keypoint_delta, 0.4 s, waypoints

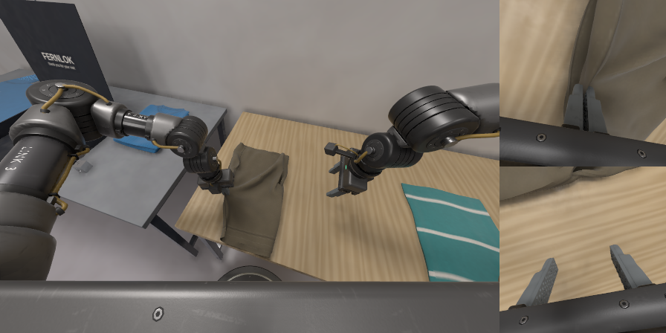R 261 444 284, -10 96 25, 29 -21 93, 71. L -91 555 313, 21 98 8, 98 -21 -2, 3. Base. Head 0 52. Camera 1417, 0 79 62, 100 0 0

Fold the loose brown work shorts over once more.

L463512509538486485548491485 B500500500
